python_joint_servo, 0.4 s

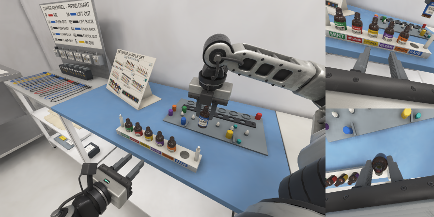R joints 100 85 -82 126 -89 106 102, 331 -373 162, 9 -16 -98, -88 -47 0, 32. L joints 47 28 -86 113 -15 -22 -114, 384 -124 45, 43 -88 -17, -90 -44 0, 41. Torso joints 389. Base. Camera 113 -50 422, 69 -47 -55, -57 -82 0
right.servo_j([1.752, 1.475, -1.435, 2.207, -1.554, 1.856, 1.786])
right.gripper.move(0.032)
left.servo_j([0.812, 0.492, -1.498, 1.978, -0.270, -0.384, -1.995])
left.gripper.move(0.041)
torso.move(0.389)
base.move(0.000, 0.000, 0.000)

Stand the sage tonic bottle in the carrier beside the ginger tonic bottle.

right.servo_j([1.809, 1.298, -1.610, 2.350, -1.530, 1.744, 2.109])
right.gripper.move(0.026)
left.servo_j([0.812, 0.491, -1.499, 1.979, -0.270, -0.385, -1.996])
